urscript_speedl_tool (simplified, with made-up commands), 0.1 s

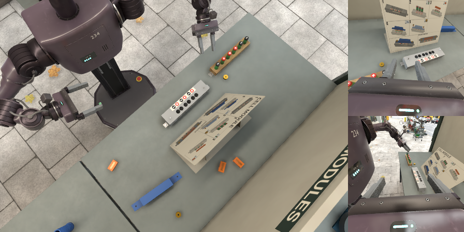R -310 792 284, 79 33 52, 59 -16 -79, 110. L 157 929 561, 19 60 -77, -95 -10 -31, 47. Base. Camera 1976, 0 97 25, 100 0 0

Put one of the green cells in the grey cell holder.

right: speedl(in_tool([0.000, 0.000, 0.000, 0.00, 0.00, 0.00]), a=5)
right: rq_move(0)
left: speedl(in_tool([-0.142, -0.150, 0.139, 0.50, -0.12, -0.24]), a=5)
left: rq_move(175)
set_base([0.000, 0.000, 0.00])
